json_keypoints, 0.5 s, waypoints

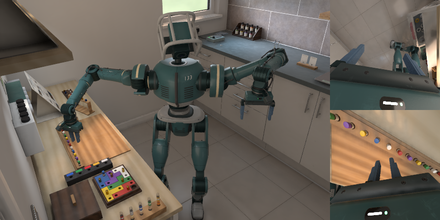R 237 -598 86, 0 0 -100, -18 -98 0, 26. L 345 380 355, 0 0 -100, 0 -100 0, 110. Base. Camera 1408 141 1013, -85 -14 -51, -14 99 -4
{"right": {"points": [236.2, -597.6, 205.6, 240.8, -575.4, 85.6, 232.7, -620.2, 85.6]}, "left": {"points": [344.6, 380.5, 475.4, 344.7, 315.3, 355.5, 344.6, 445.3, 355.4]}, "base": [0.0, 0.0, 0.000]}

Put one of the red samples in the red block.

{"right": {"points": [100.2, -752.8, 205.8, 104.5, -730.7, 85.8, 96.5, -775.5, 85.9]}, "left": {"points": [344.7, 380.4, 475.3, 344.8, 315.3, 355.3, 344.7, 445.3, 355.2]}}
